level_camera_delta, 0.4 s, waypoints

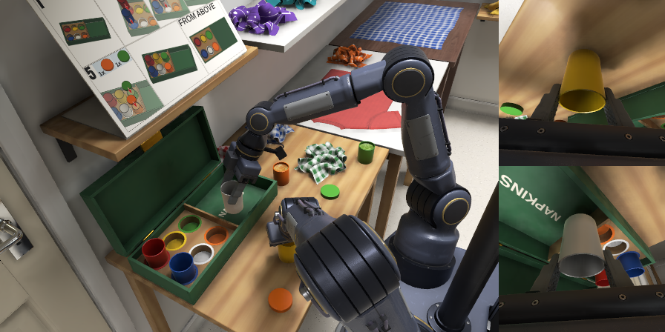R -105 665 706, -45 88 -15, 33 1 -94, 55. L 37 741 603, -8 88 46, -98 0 -19, 56. Base. Camera 802, -5 64 77, 100 8 0

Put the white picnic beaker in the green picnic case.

R423513392500466500497 L500501500500500500497 B500500500
